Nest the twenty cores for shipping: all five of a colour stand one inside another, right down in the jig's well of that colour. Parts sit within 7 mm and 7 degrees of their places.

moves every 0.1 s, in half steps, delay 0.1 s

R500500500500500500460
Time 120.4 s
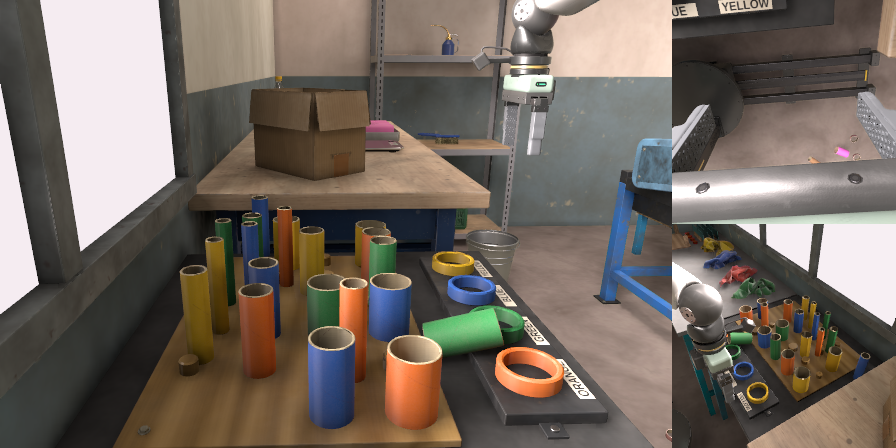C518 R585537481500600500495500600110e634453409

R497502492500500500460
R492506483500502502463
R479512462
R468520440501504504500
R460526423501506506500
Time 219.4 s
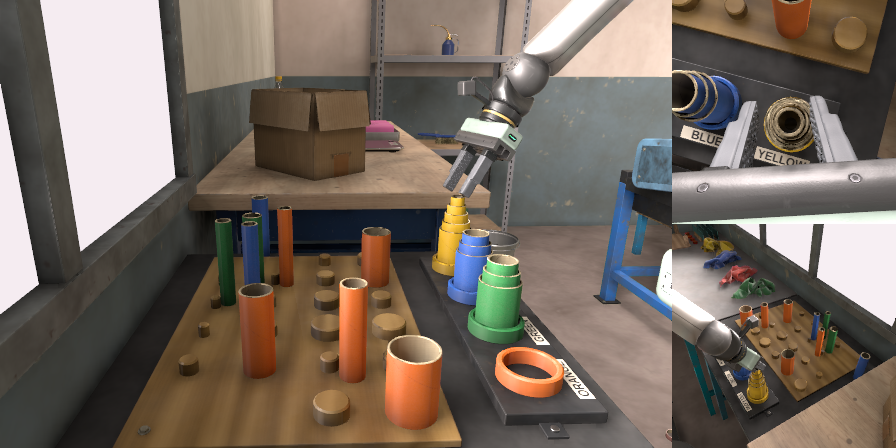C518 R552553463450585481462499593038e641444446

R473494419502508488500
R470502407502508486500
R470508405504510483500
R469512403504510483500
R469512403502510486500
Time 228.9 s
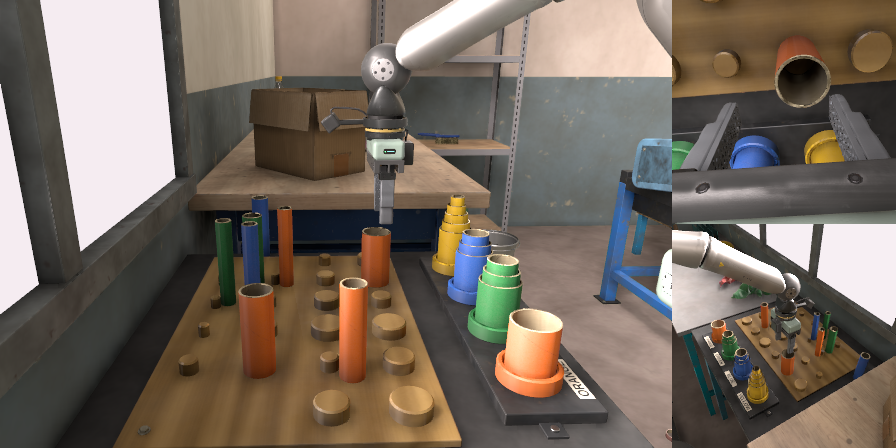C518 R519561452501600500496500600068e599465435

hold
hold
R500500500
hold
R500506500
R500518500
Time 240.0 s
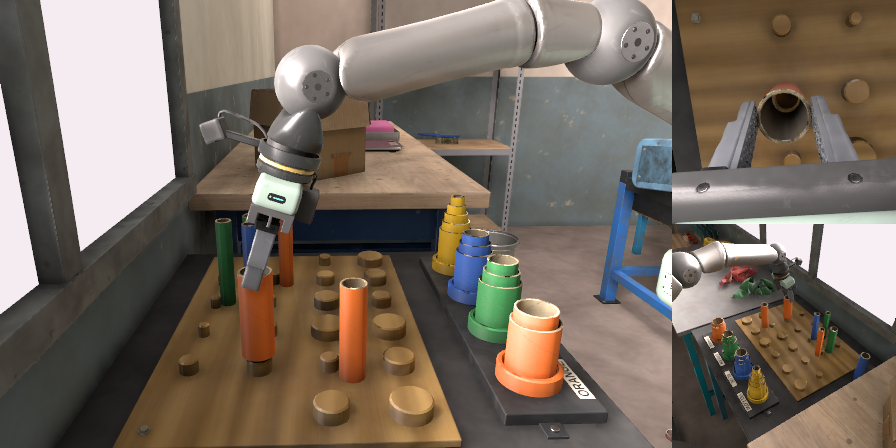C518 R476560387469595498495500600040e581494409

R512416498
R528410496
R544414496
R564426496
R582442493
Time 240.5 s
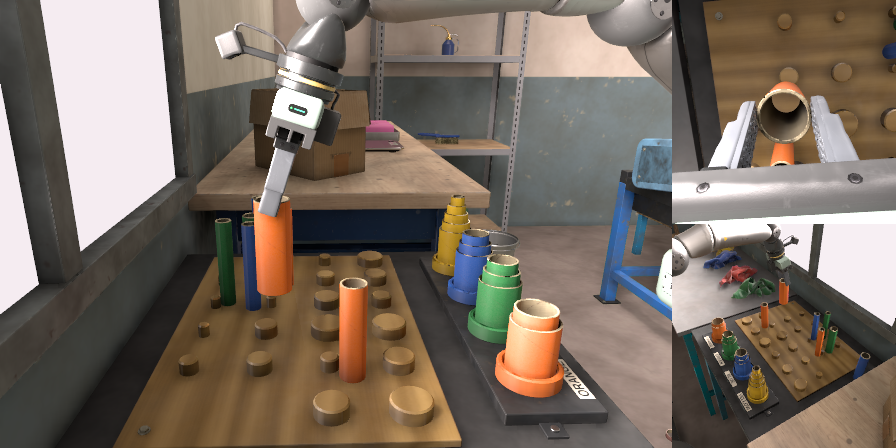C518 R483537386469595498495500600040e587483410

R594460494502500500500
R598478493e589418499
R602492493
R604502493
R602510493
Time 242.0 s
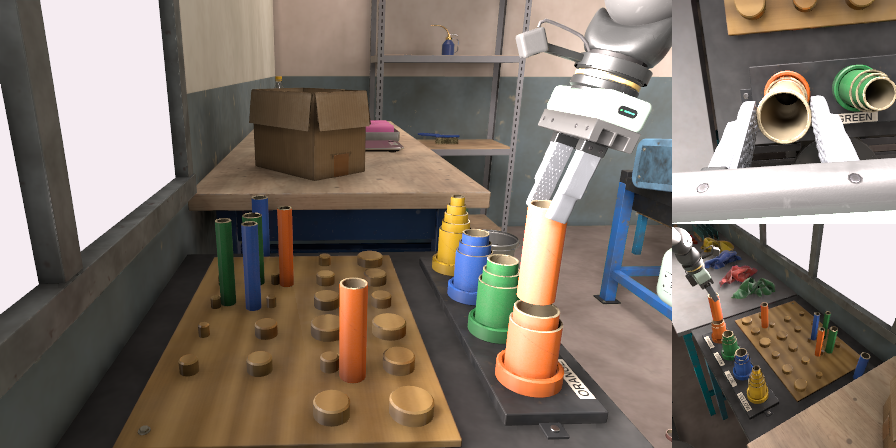C518 R557540380469595499495500600040e645442420

hold
R500500500
hold
hold
R500504502
R500508502
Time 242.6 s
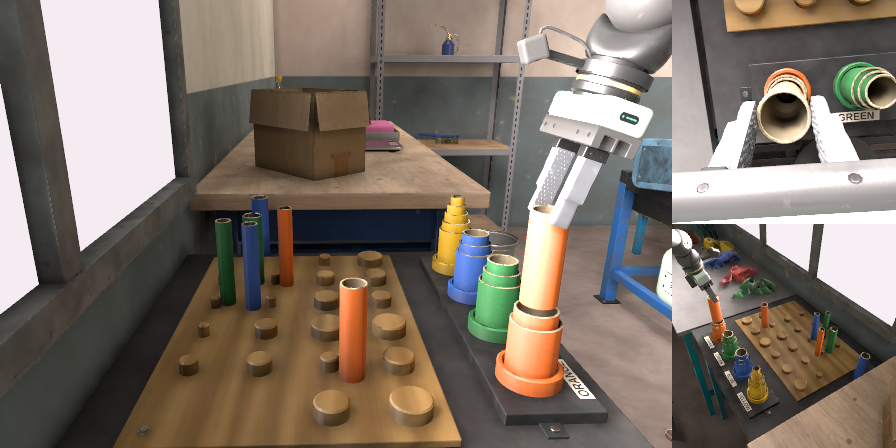C518 R557541380469595499495500600040e645443420

R500512500
R500514500
R500522500
R500532500
R500542500
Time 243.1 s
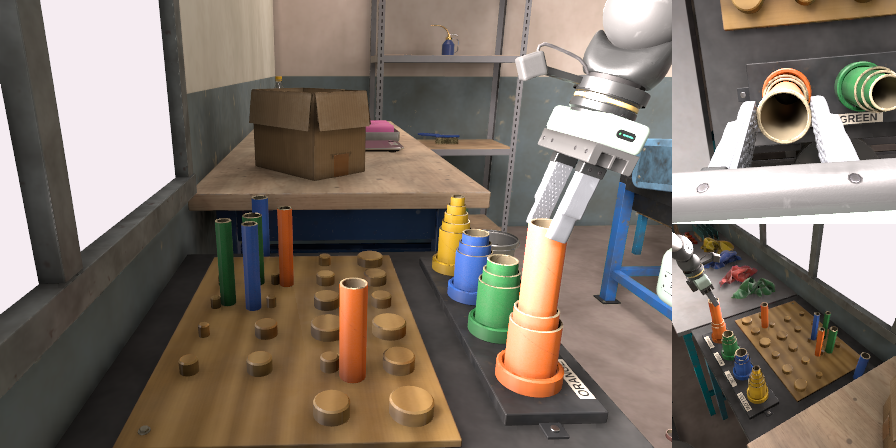C518 R558546380469595499495500600040e644443419

R500550500
R500554500
R500554500
R500552500
R500550502
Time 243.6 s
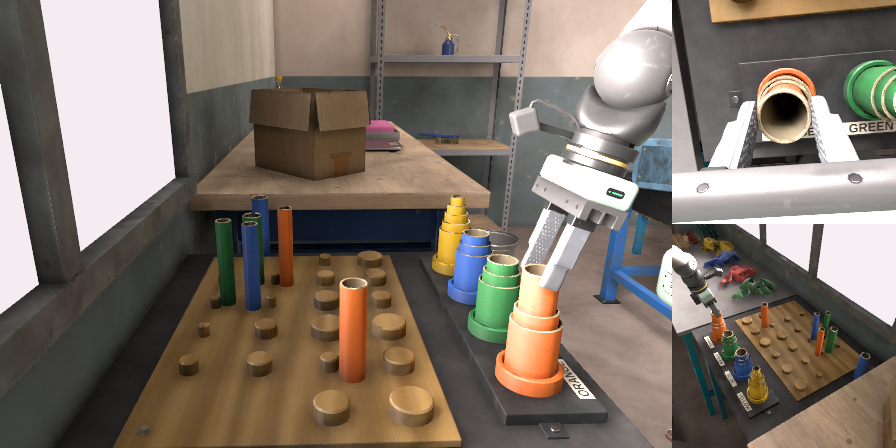C518 R557560380469595499496500600040e637445414

R500534500
R500518500
hold
hold
hold
R502502500500500498515
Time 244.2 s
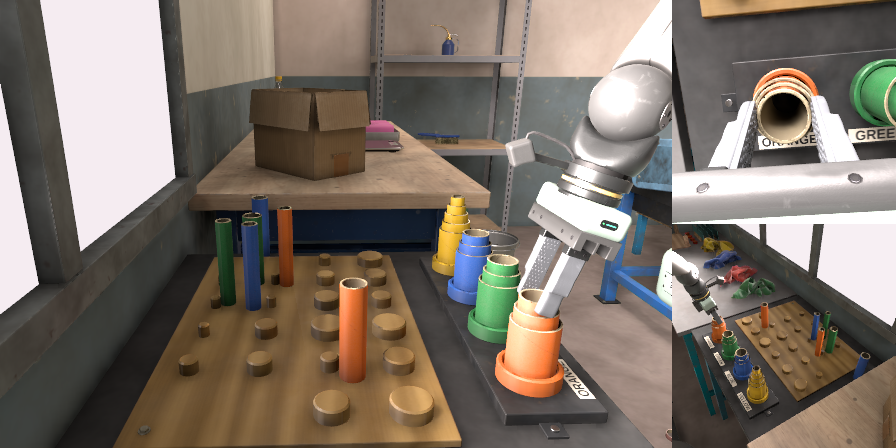C518 R557566380469595499495500600040e633447411

hold
hold
hold
R498492500
R498478500
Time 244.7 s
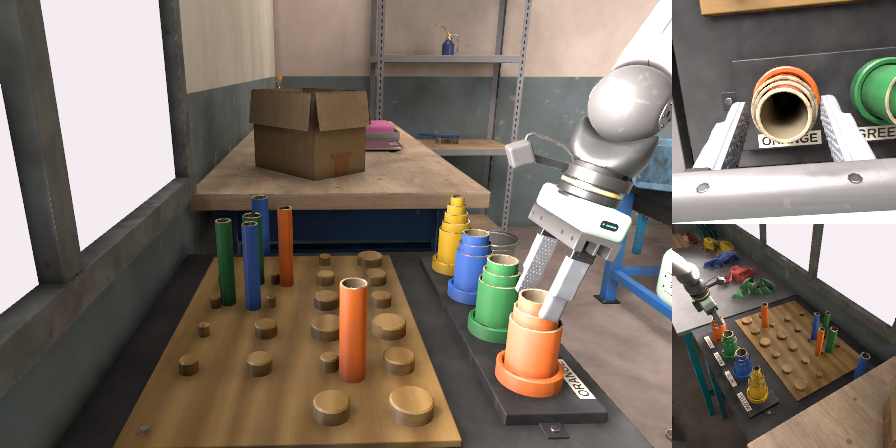C518 R558566380470595499495500600055e633448411

R490466501
R472458502501500496500
R446460503501500490496
R420468504500500486500
R402478507500500484500
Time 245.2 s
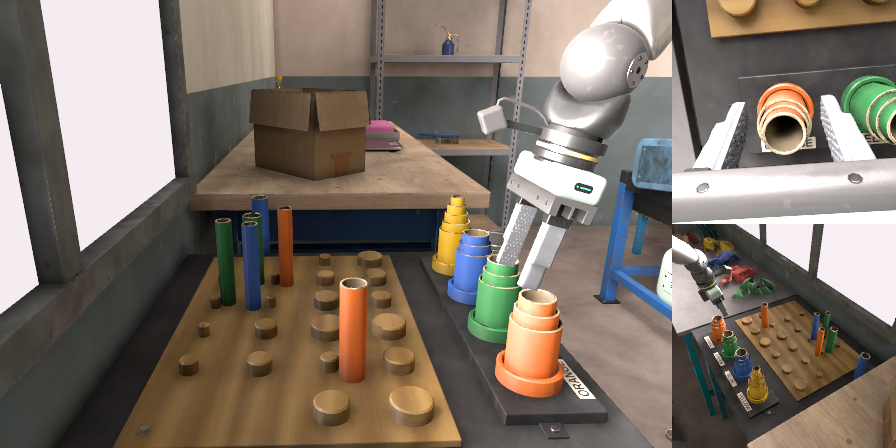C518 R549557381475597499496500600055e632447413

R396488505500498482500
R394492508500500482500
R394494508502500484500
R400496505500500486500
R406500504500500486500
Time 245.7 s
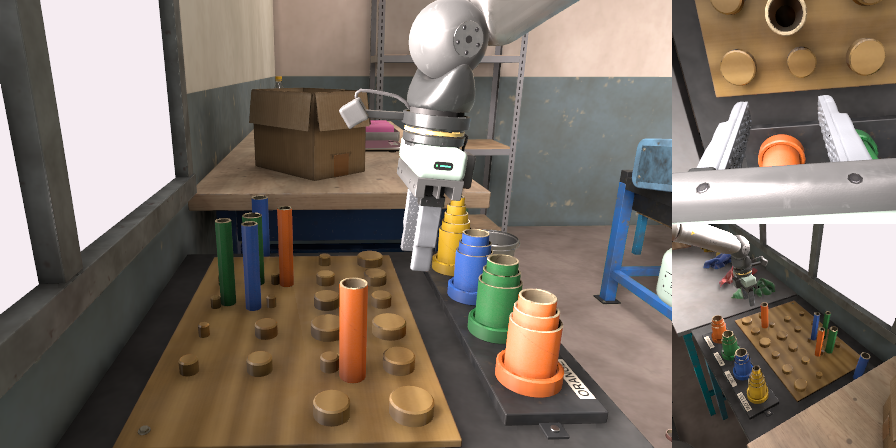C518 R520553383492600500495500600051e608461411

R426506506500500488500
R452510502499500494500
R476506501500500498500
R492504501
R498502500
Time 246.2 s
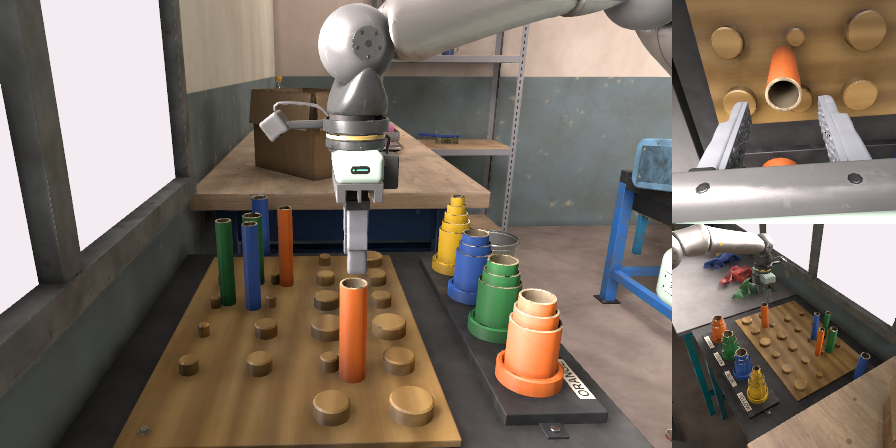C518 R506555384501600500495500600051e591478409

hold
hold
R500510500
R500522498
R500534498
R500538500
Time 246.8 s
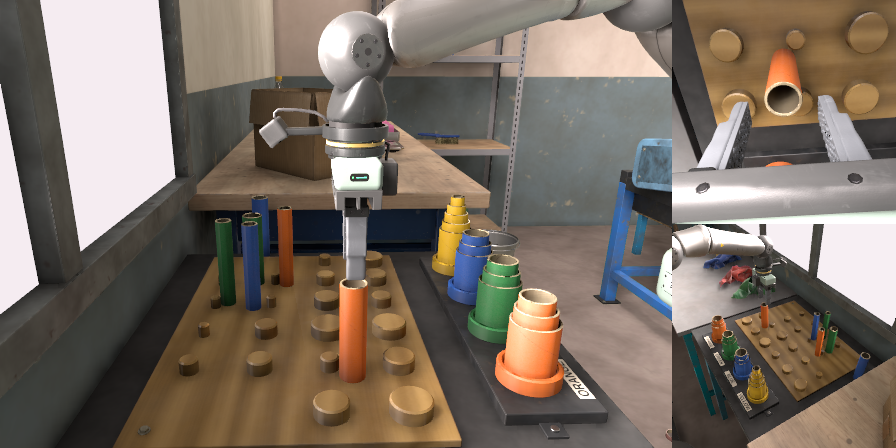C518 R506557384500600500495500600051e590479409

R500530500
R500520500
R500510500
hold
hold
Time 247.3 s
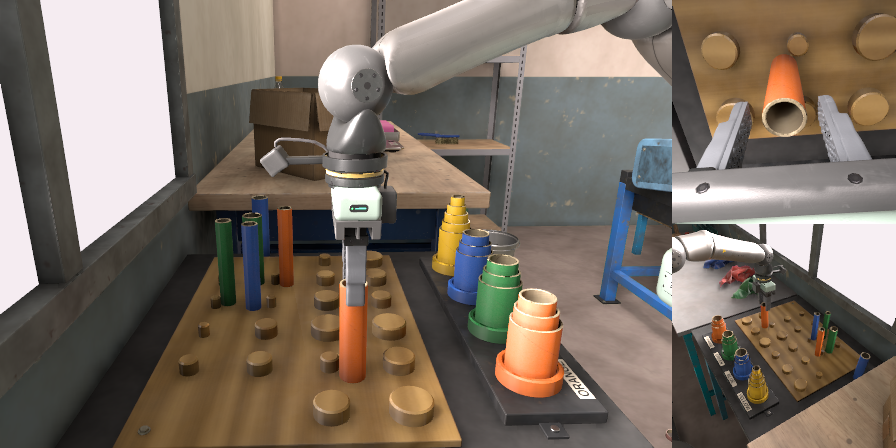C518 R506564384500600500495500600051e589481409

R500500500500500500479
hold
hold
hold
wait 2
R500486500
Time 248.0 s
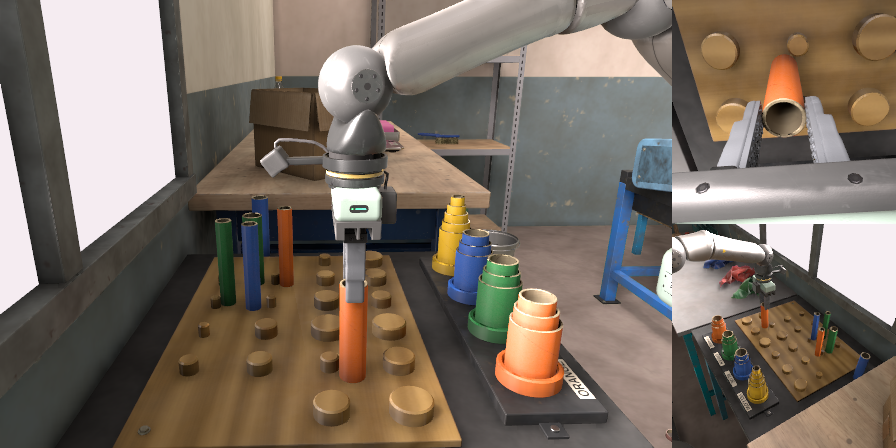C518 R506565384500600500495500600032e589481409

R500468500
R500454500
R504448499
R526444499
R554446497
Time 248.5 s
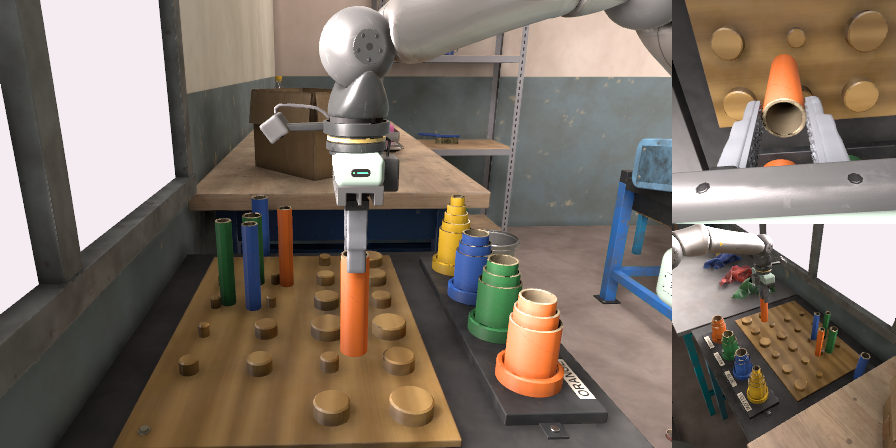C518 R507554384500600500495500600032e591478409

R574448494
R584450493
R586452495
R586454495
R588456495
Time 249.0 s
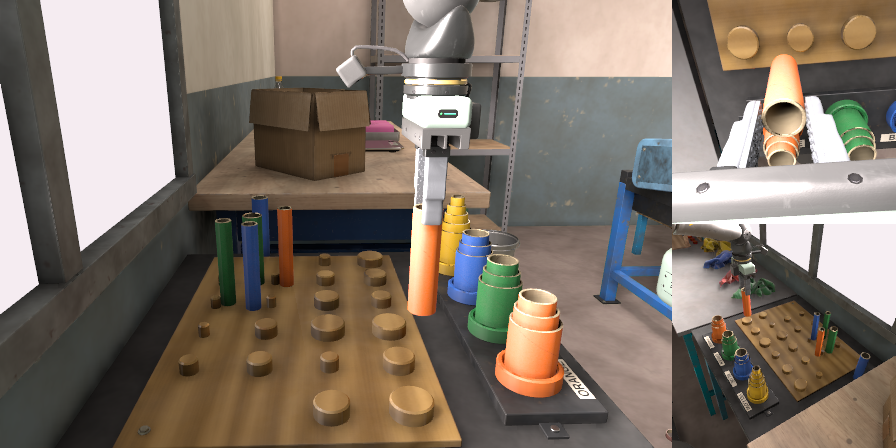C518 R528540382500600500495500600032e608460412

R590458494
R590464494
R586472495
R572488495
R554506495
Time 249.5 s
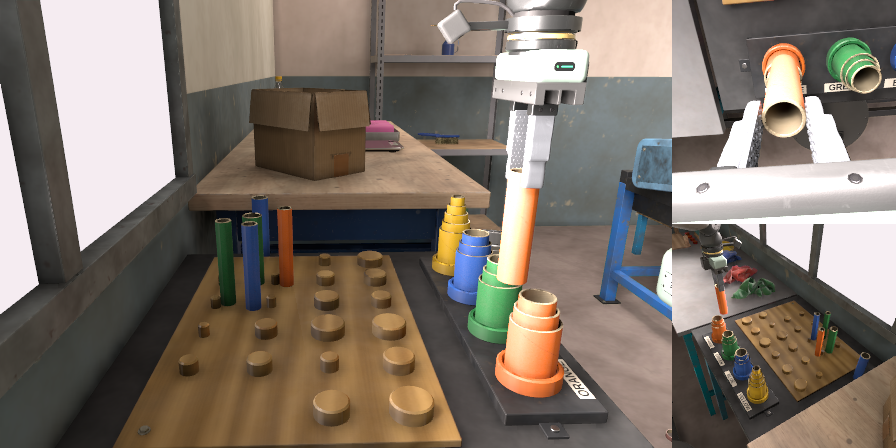C518 R552531381499600500495500600032e630447417

R530516498
R510516499
R500512500
hold
R500500500
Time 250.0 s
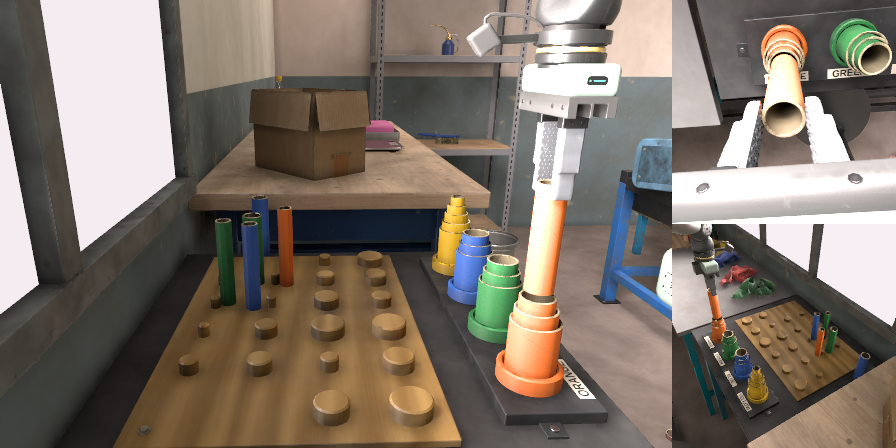C518 R558534380500600500495500600032e635446418

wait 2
R500502500
R500506500
R500510500
R500514500
R500524500
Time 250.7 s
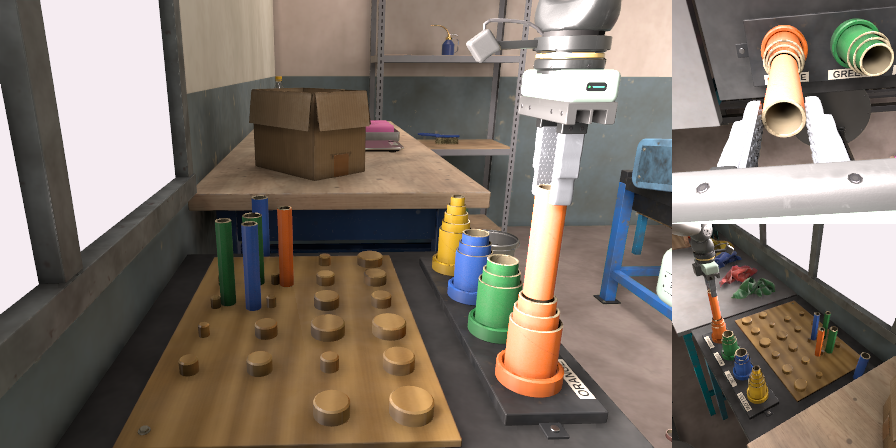C518 R558535380500600500495500600032e634446418

R500532500
R500546500
R500560500
R500564500
R500564500
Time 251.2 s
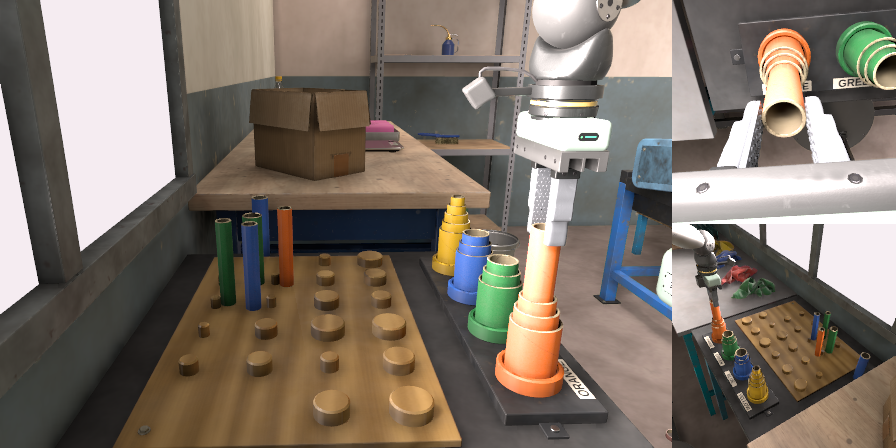C518 R558548380500600500495500600032e630447416

R500564500
R500562500
R500540500
R500518500
R502506500
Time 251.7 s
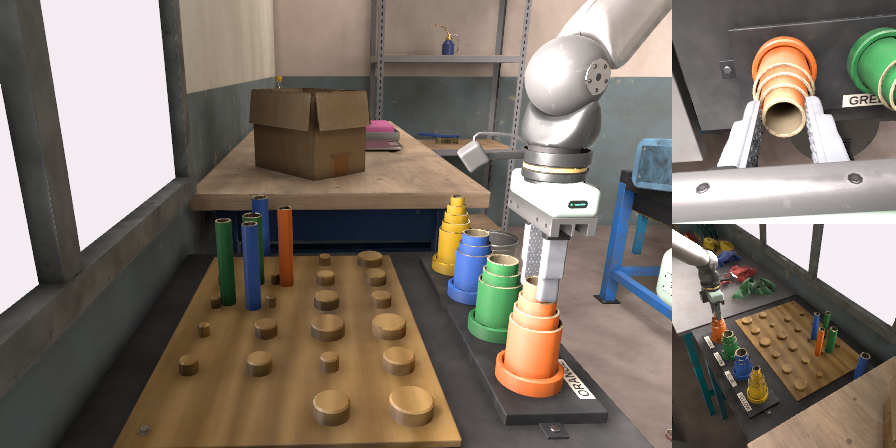C518 R558563380500600500495500600032e624451413

hold
R500500500
hold
R500500500500500500515
hold
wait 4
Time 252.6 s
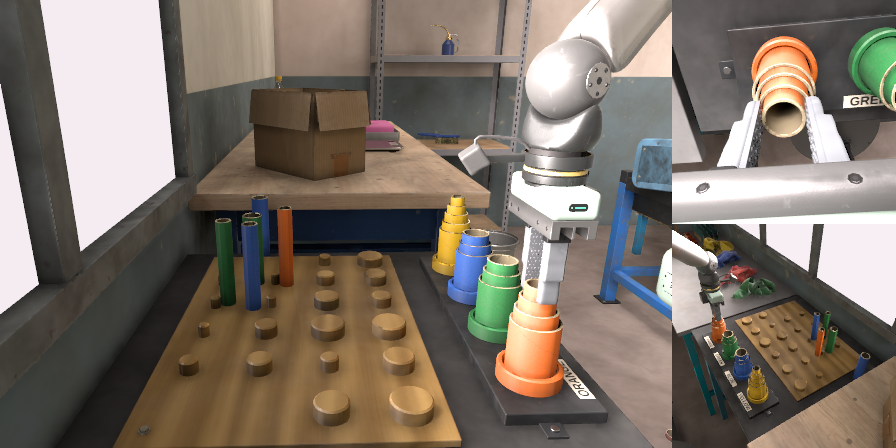C518 R558563380500600500495500600041e623451413

R500498500
R500488500
R498476502
R487468512
R473464524498500502496
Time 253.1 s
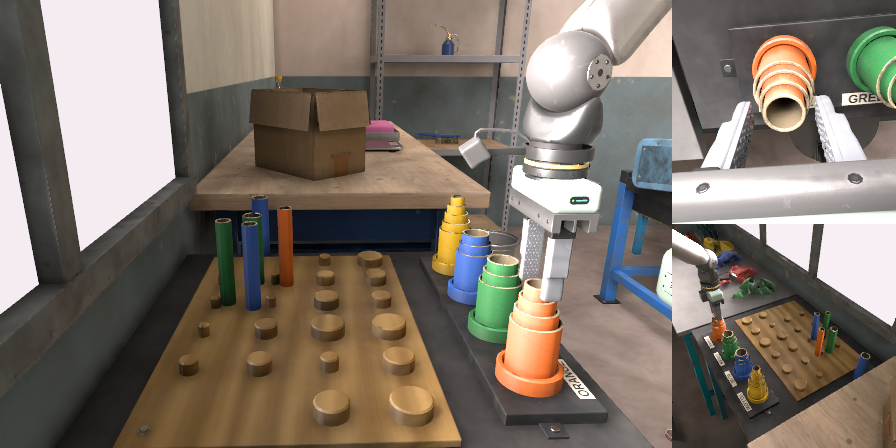C518 R558561380500600500495500600047e624450414

R453470542499500504500
R435476557501500506500
R424484564501500506500
R424488566499500508500
R424490568499500508500
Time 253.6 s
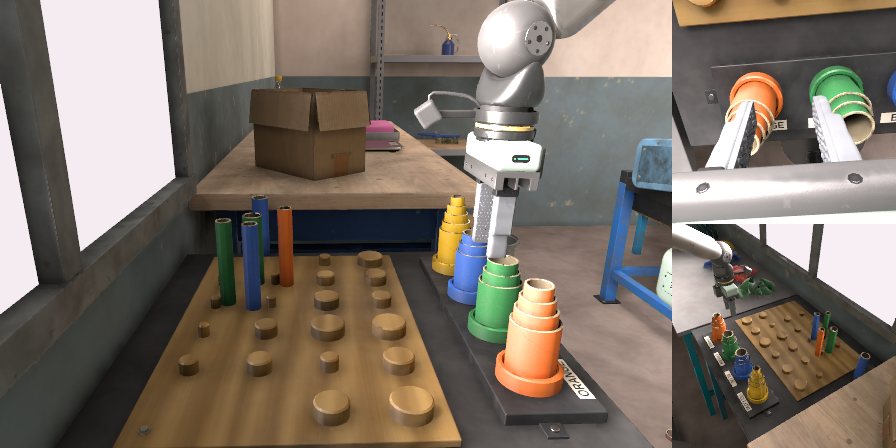C518 R544553393496600500495500600043e621451418

R422492569499500508500
R422494569501500508500
R424494568501500508500
R424494568499500508500
R422494569499500508500
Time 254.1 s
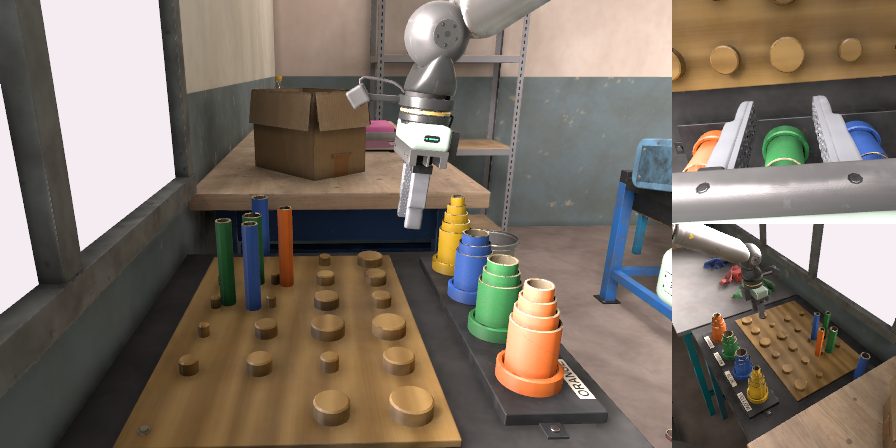C518 R522551412489599499495500600043e611456423

R424496566501500508500
R424498566501502508500
R424498568499502508500
R422496569499500508500
R422498567499500508500
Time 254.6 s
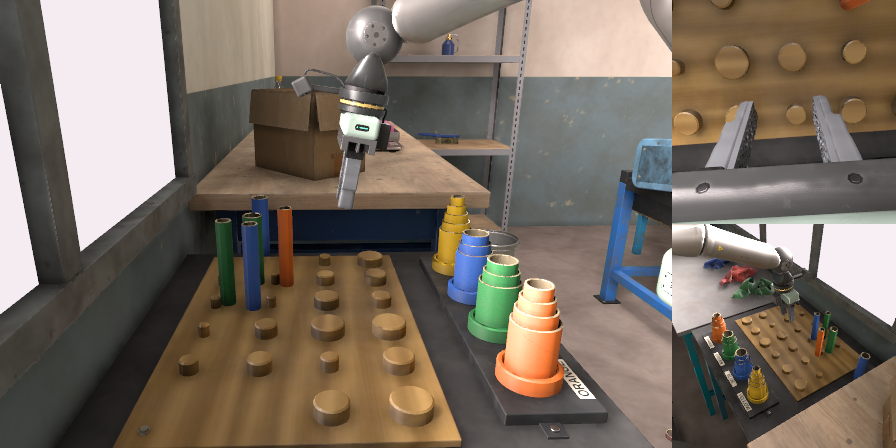C518 R501549431482598499496500600043e598466431

R424500566501500508500
R431502561501500508500
R440504552499500508500
R456508538
R475510523501500504500
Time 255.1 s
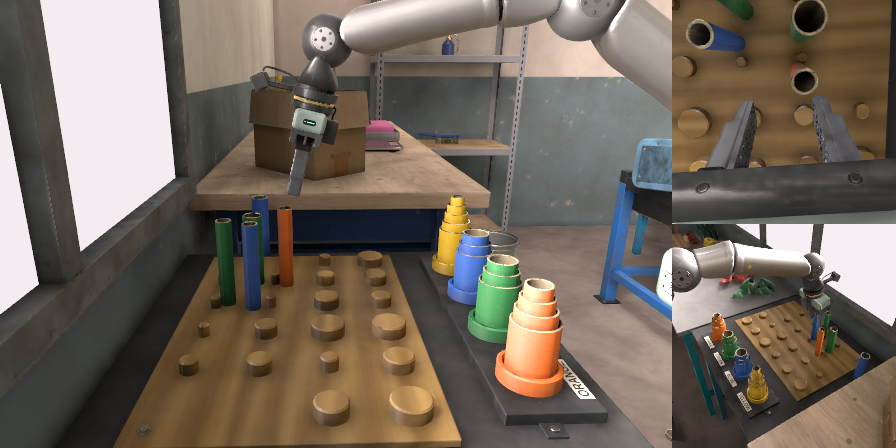C518 R481549448476597498495500600043e585482439

R489506507
R498500502
hold
hold
R500512500
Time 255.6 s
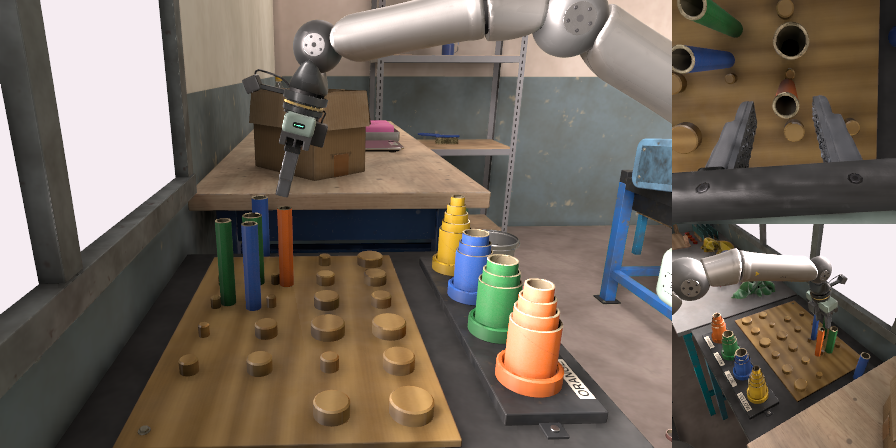C518 R478551451474597499495500600043e583485441

R498524500
R498534502
R500536502
R500530500
R500520500
